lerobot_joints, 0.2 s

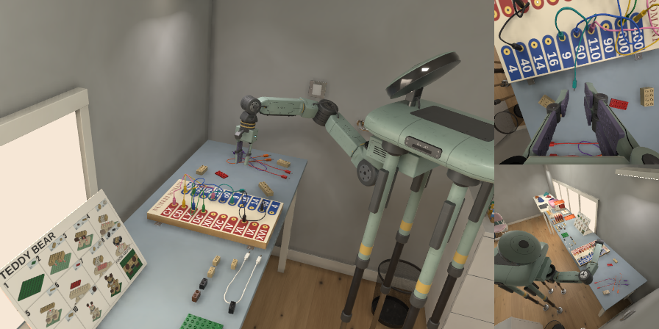R joints 13 110 -84 87 -66 90 -35, 668 327 948, -5 13 -99, 93 36 0, 26. Torso joints 593. Base. Camera -531 1322 1749, 67 -57 -47, -62 -78 7
{"j1.pos": 13.2, "j2.pos": 109.7, "j3.pos": -83.8, "j4.pos": 87.0, "j5.pos": -65.8, "j6.pos": 90.2, "j7.pos": -34.8, "grip.pos": 22, "t1.pos": 593.5, "forward.pos": 0.0, "left.pos": 0.0, "turn_left.pos": 0.0}

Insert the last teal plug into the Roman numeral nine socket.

{"j1.pos": 8.9, "j2.pos": 109.7, "j3.pos": -89.2, "j4.pos": 86.5, "j5.pos": -71.6, "j6.pos": 93.3, "j7.pos": -33.6, "grip.pos": 22, "t1.pos": 593.3, "forward.pos": 0.1, "left.pos": 0.1, "turn_left.pos": 0.0}
